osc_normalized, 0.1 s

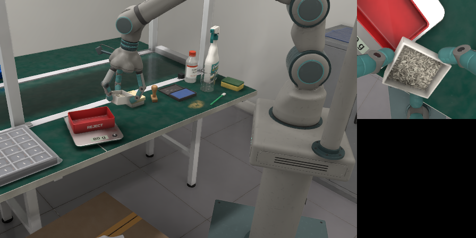R 637 -18 876, 17 5 -98, -50 -86 -13, 72, tips 0 -45 179, 39 22 179, -41 24 179. Camera 196 1142 1463, 16 -86 -48, -97 -22 6

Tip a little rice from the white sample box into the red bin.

[0.093, 0.062, 0.005, 0.041, -0.028, -0.087, 0.37, 0.000, 0.000, 0.000, 0.000, 0.000, 0.000, 0.000, 0.000, 0.000]
